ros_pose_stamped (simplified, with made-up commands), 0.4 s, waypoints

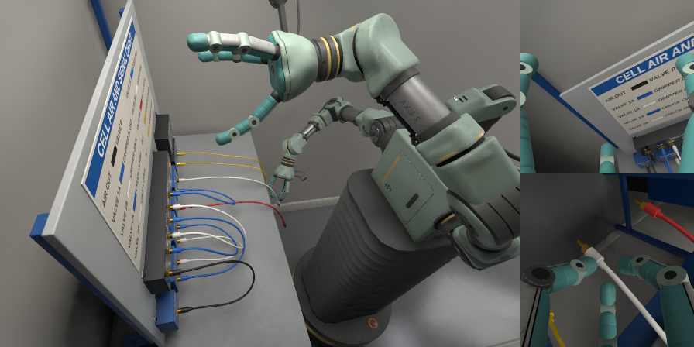R 361 -305 759, 33 56 -76, 66 43 61, 26, tips 0 -21 147, 18 10 147, -18 11 147. L 655 40 1535, 98 0 -17, 0 -100 0, 142, tips 0 82 147, 71 -41 147, -71 -41 147. Base. Camera 675 392 1732, -20 -64 -74, -97 21 8
right_pose: {position: {x: 0.3612, y: -0.3048, z: 0.7590}, orientation: {x: 0.404, y: 0.846, z: 0.346, w: 0.028}}
right_gripper: {position: 0.0262}
right_thumb: {thumb_x: 0.0000, thumb_y: -0.0211, thumb_z: 0.1468}
right_index: {index_x: 0.0181, index_y: 0.0104, index_z: 0.1468}
right_middle: {middle_x: -0.0181, middle_y: 0.0110, middle_z: 0.1470}
left_pose: {position: {x: 0.6550, y: 0.0399, z: 1.5353}, orientation: {x: -0.766, y: 0.001, z: -0.642, w: 0.002}}
left_gripper: {position: 0.1421}
left_thumb: {thumb_x: 0.0000, thumb_y: 0.0820, thumb_z: 0.1466}
left_index: {index_x: 0.0711, index_y: -0.0410, index_z: 0.1465}
left_middle: {middle_x: -0.0711, middle_y: -0.0410, middle_z: 0.1465}
base: {forward: 0.0000, left: 0.0000, turn_left: 0.000}

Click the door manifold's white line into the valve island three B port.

right_pose: {position: {x: 0.3625, y: -0.3019, z: 0.7520}, orientation: {x: 0.405, y: 0.846, z: 0.346, w: 0.027}}
right_thumb: {thumb_x: 0.0000, thumb_y: -0.0214, thumb_z: 0.1470}
right_index: {index_x: 0.0182, index_y: 0.0113, index_z: 0.1466}
right_middle: {middle_x: -0.0177, middle_y: 0.0102, middle_z: 0.1466}
left_pose: {position: {x: 0.6551, y: 0.0406, z: 1.5353}, orientation: {x: -0.768, y: 0.001, z: -0.640, w: 0.001}}
base: {forward: 0.0006, left: -0.0001, turn_left: 0.000}
